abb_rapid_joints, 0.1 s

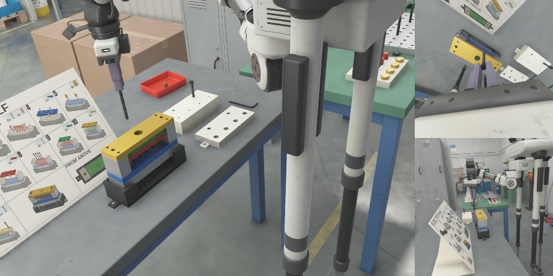R joints 41 106 -72 121 -67 97 -140, 592 150 272, 0 -1 -100, 70 -72 0, 12. Torso joints 669. Base. Camera -157 702 698, 55 -62 -56, -79 -61 -10
MoveAbsJ [40.8,105.8,-71.8,120.7,-67.1,97.2,-140.2], vmax, fine, tool0;
g_MoveTo 11.6;
Set_torso [669.3];
Set_base [0.0,0.0,0.0];

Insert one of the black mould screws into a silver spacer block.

MoveAbsJ [31.8,106.1,-72.6,119.1,-67.1,96.6,-142.9], vmax, fine, tool0;
g_MoveTo 0.0;
Set_base [-0.2,0.0,0.0];
